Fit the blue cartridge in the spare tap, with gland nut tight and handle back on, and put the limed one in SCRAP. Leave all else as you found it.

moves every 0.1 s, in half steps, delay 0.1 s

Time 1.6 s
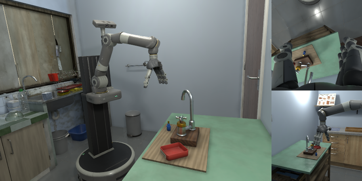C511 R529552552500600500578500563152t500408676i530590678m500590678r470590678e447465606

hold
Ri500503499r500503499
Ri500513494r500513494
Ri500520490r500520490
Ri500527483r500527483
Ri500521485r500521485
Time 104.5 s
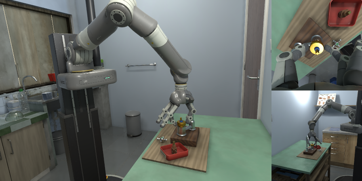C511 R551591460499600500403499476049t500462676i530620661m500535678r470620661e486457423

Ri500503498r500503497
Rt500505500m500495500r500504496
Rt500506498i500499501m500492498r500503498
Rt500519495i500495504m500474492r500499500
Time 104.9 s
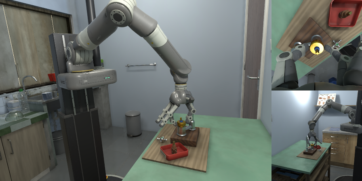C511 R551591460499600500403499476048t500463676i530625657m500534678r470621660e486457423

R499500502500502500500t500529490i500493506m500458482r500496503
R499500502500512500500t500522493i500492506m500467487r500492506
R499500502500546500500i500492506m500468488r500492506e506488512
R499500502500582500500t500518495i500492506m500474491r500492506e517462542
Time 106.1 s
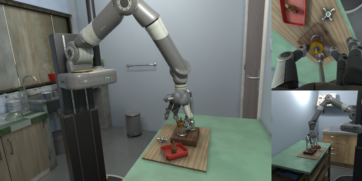C511 R551591460500600501473499596040t500467675i530598675m500530678r470598675e493444441

R499500502502578501500
R500500500500532500500m500481495
Rt500513497i500499500m500482495
Rt500512497
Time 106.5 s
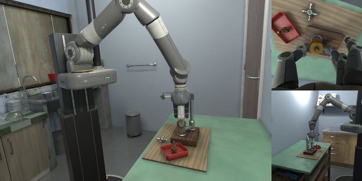C511 R551591460500600501527499596040t500467676i530595676m500530678r470595676e494442446

Rt500511497m500484495
Rt500505499m500492498
R499500502t500499500m500500501
R499500502500470500500t500498500m500501500
R499500502500426500500t500498500m500503500
R501500498500402500500t500498500
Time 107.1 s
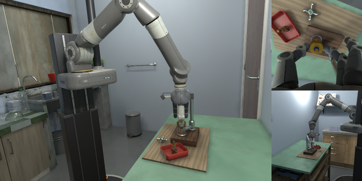C511 R551591460500600501517499598044t500465676i530594676m500531678r470595677e494442445

R501500498500398500500m500503500
R500500500500400500500t500499500
R500500500500400500500i500514493r500515492
R500500500500398500500i500520489m500501500r500519490
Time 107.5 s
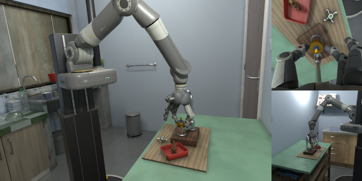C511 R551591460499600501444499583048t500463676i530594676m500534678r470595677e492445438

R500500500500398500500i500520488r500518489e490520468
R499500502500400500500i500515489r500513491e480538445
R498502499500402500500i500511492r500510492e472556429
R500500497501414498500i500507494r500511491e477550443
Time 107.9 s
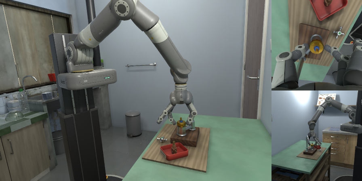C511 R551591461499600500402499518049t500463676i530616664m500535678r470614666e489451430

R501500498501450498500i500504496r500505496
Ri500502498r500503497
R500500503r500502498
Ri500501499
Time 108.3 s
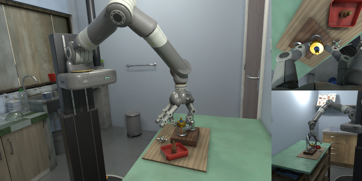C511 R551591460499600500403499476049t500463676i530623658m500535678r470622659e486458423

Rt500505500m500495500
Rt500505499i500499501m500492498r500502498
Rt500518495i500496503m500474492r500499501
R501500498500502500500t500505499i500500501m500492498r500502498
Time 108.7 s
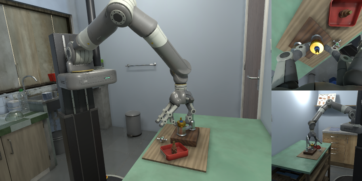C511 R551591460499600500403499477044t500465676i530624657m500532678r470622660e486457423

R501498498500512500500t500515496i500497503m500477493r500500499
R500498500500546500500t500524492i500493505m500464485r500496503
R500500500500582500500i500492506m500464486r500493505e512470530
R500500500500596500500t500522493i500492506m500467487r500494504e525448561
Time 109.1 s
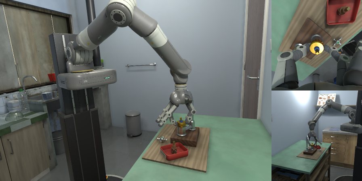C511 R551591460499600500400499493040t500467675i530620661m500530677r470617664e487457423

R500500500499600502500t500519494i500492505m500471490r500497502e526444573
R500498500500602500500t500517495i500492505m500473491r500499500
R498498499500600500500t500516495i500492505m500475492
R498498499500600500500i500492505
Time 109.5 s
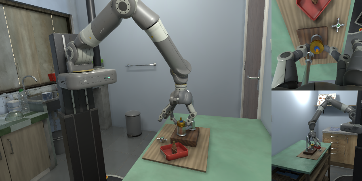C511 R551591460500600501424499565040t500467675i530609668m500530677r470606672e491447436

R500500500499600502500t500515496i500492504m500476493
R497500500500602500500i500492504r500505497
R497498500500604500500i500493504
R499498502500578500500m500477493
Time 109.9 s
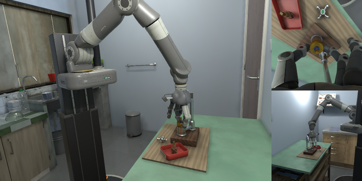C511 R551591460500600501492499600040t500467675i530600673m500531678r470603674e493444442

R499500502500532500500t500514496i500497502m500478493
R499500502500506500500t500513497i500498501m500480494
Rt500512497m500481495
Rt500511497m500483495
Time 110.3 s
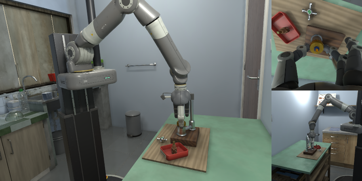C511 R551591460501600501528499596040t500467675i530595676m500530678r470607671e494442445

Rt500505499m500492498
R497500500500498500500t500500499i500501500m500500501
R497500500500470500500t500499500m500502500
R500500500500426500500t500498500m500503500
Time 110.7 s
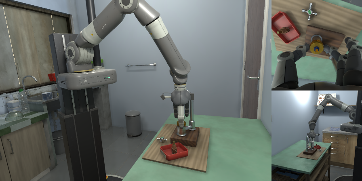C511 R551591460501600501524499597043t500465675i530596676m500532678r470607671e494442445

R501500498500400500500t500498500
R500500500500396500500t500498500i500499500
R502498501500398500500
R500500500500400500500i500511494m500501500r500506496
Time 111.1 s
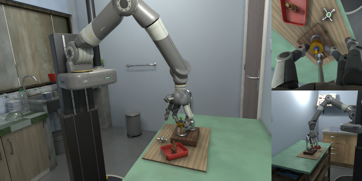C511 R551591460500600501451499587047t500463676i530595676m500534678r470607671e492445439

R500500500500400500500i500517491r500511492
R500500500500398500500i500519489m500501500r500511492e487526462
R500500500500400500500i500515489r500509492e479548437
R498500499500402500500i500511492e474560430
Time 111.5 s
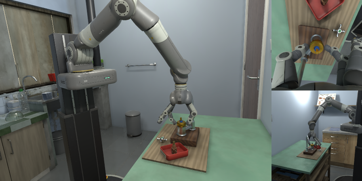C511 R551591461499600500404499527049t500463676i530613666m500535678r470617664e490449432

R501500498500414500500i500509493r500505496e481542454
R502500501501450498500i500506495r500509492
hold
Ri500502498r500505496
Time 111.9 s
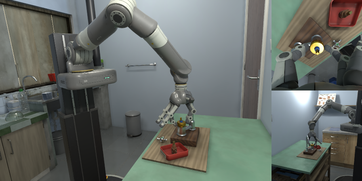C511 R551591460499600500403499476049t500463676i530623659m500535678r470621660e486458422

R498500499r500504496
Rr500502498
Ri500502498m500499500
Rt500505500m500495500
hold
